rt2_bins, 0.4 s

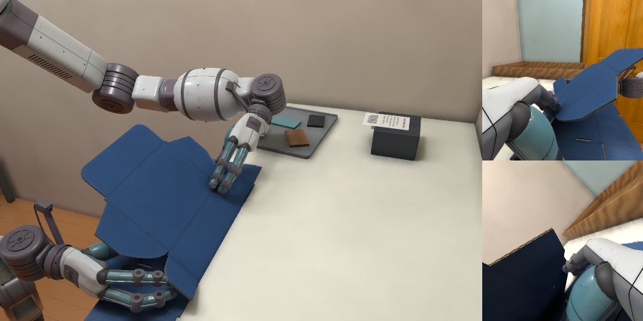R 604 315 834, 36 92 -15, 93 -35 9, 119, tips 21 -14 152, 29 124 155, 6 130 155. L 473 563 843, -15 -62 -77, -77 56 -31, 119, tips 21 14 152, 29 -130 153, 6 -130 155. Base. Camera 1113 105 1370, -65 54 -53, 66 75 -5

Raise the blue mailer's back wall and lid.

0 136 161 134 133 120 128 0 128 128 128 129 131 127 128 128 128 128 128 128 128 128 128 22 129 128 128 128 128 128 128 128 128 128 128 128
